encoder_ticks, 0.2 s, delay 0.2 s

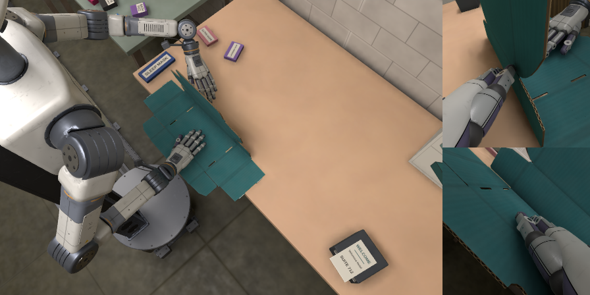R joints -44 6 -11 108 23 -7 -28, 274 -129 753, 34 10 -93, 89 28 36, 30, tips 56 104 74, 27 143 97, 5 154 101, -17 145 98, -40 123 86. L joints 44 20 -63 65 92 -76 -58, 458 48 834, -38 2 -92, 6 100 -1, 29, tips 54 -104 74, 27 -143 97, 4 -153 102, -18 -145 97, -40 -123 85. Torso joints 815. Camera 140 -618 1933, 20 33 -92, 75 -66 -7
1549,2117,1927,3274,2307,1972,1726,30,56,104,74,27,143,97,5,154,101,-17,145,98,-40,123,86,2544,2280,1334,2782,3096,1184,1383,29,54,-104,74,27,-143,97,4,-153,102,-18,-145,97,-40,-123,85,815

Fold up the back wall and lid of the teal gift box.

1555,2096,1944,3271,2297,1916,1725,15,55,104,75,27,137,103,4,141,114,-18,140,103,-40,122,85,2560,2301,1317,2784,3068,1244,1311,30,56,-104,74,27,-143,97,3,-153,102,-18,-145,97,-40,-122,85,815
